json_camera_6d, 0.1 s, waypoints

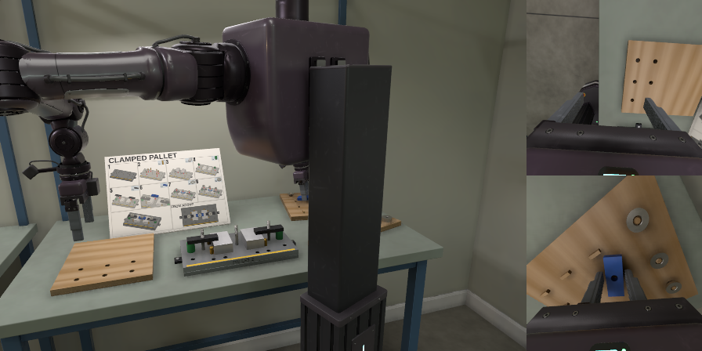R 182 89 1497, 17 96 22, 40 -27 87, 36. L -431 121 842, 2 96 26, -25 -25 94, 102. Base. Camera 525, -2 -96 -27
{"right": {"position": [0.182, 0.089, 1.497], "rotation": [-0.900, 0.055, 0.432, 0.402, -0.272, 0.874], "gripper": 0.036}, "left": {"position": [-0.431, 0.121, 0.842], "rotation": [-0.969, 0.085, -0.233, -0.247, -0.250, 0.936], "gripper": 0.102}, "base": [0.000, 0.000, 0.000]}

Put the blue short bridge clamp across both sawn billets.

{"right": {"position": [0.182, 0.089, 1.497], "rotation": [-0.901, 0.054, 0.431, 0.402, -0.273, 0.874], "gripper": 0.000}, "left": {"position": [-0.431, 0.121, 0.841], "rotation": [-0.969, 0.084, -0.233, -0.247, -0.250, 0.936], "gripper": 0.102}, "base": [0.000, 0.000, 0.001]}
